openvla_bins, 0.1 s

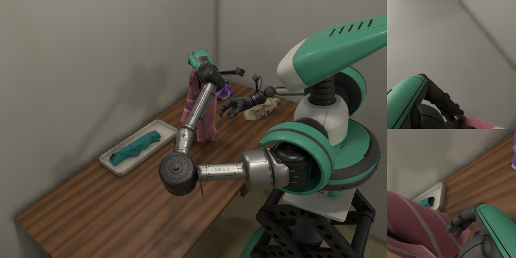R 150 -64 1380, -62 68 -38, -65 -18 74, 47, tips 15 15 124, 24 75 126, 6 78 125, -10 40 66, -22 39 60. L 27 -234 1154, -15 13 98, 19 98 -10, 0, tips 13 -35 125, 25 -47 125, 7 -47 125, -10 -43 56, -22 -42 51. Base. Camera 1708, -4 -78 -62

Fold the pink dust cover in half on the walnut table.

123 133 126 122 127 127 102 128 125 128 128 126 128 128 129 128 128 128 128 128 128 128 128 128 128 128 128 128 0 128 128 128 128 128 128 128 128 128 128 128 128 128 128 128 128 128 128
